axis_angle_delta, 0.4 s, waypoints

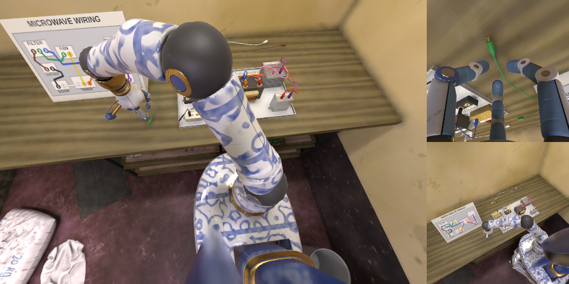R 405 370 917, 13 -6 -99, 92 39 10, 29, tips 0 -23 146, 20 11 146, -19 11 146. Base. Head -7 66. Camera -1 144 1455, 41 -5 -91, -12 -99 0

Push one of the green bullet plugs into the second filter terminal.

position: 0.2 -0.2 -0.3; rotation: 0.15 0.07 -0.99 29.6; thumb: 0.0 0.0 0.0; index: 0.0 0.0 0.0; middle: 0.0 0.0 0.0
base: 0.0 0.0 0.0
